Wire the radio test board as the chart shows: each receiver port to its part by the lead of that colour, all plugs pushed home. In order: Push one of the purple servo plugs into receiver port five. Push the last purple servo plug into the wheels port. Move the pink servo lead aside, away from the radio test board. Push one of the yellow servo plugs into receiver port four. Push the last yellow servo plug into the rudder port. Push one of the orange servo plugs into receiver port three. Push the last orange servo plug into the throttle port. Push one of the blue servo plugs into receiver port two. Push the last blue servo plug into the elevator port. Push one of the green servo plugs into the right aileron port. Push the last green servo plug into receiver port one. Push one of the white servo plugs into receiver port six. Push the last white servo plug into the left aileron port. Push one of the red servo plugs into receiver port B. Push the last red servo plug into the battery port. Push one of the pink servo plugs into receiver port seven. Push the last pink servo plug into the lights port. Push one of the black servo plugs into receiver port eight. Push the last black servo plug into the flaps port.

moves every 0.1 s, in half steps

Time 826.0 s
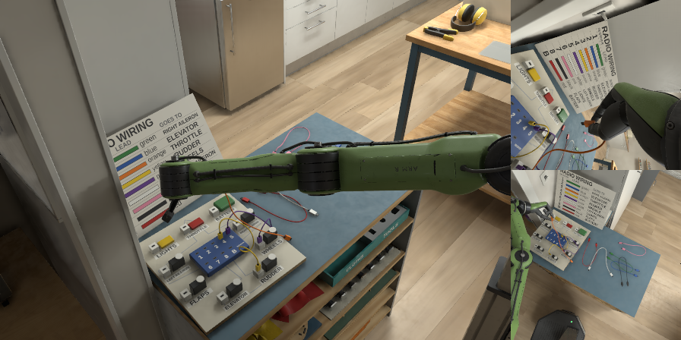C541 R459699462549575544432501574000t515538624i517557626m506545563r490543556e526655422

hold
hold
hold
hold
hold
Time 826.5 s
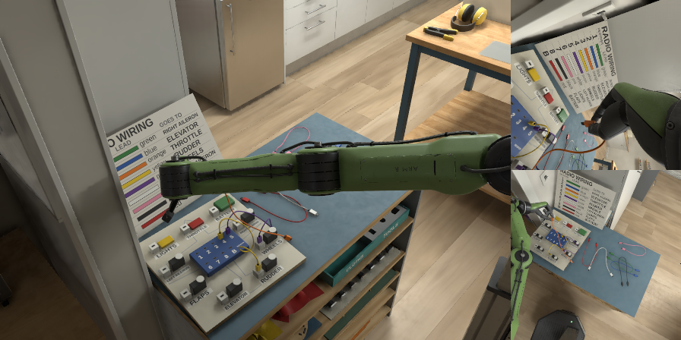C541 R459699462549575544432501574000t515538624i517557626m506545563r490543556e526655422

hold
hold
hold
hold
hold
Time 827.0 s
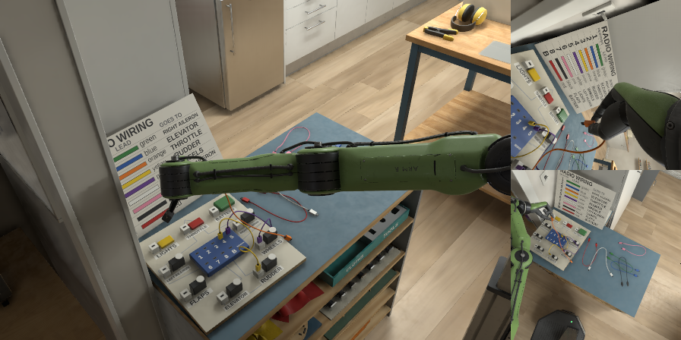C541 R459699462549575544432501574000t515538624i517557626m506545563r490543556e526655422

hold
hold
hold
R502504500t502508497i500492497
R502512500e500512500
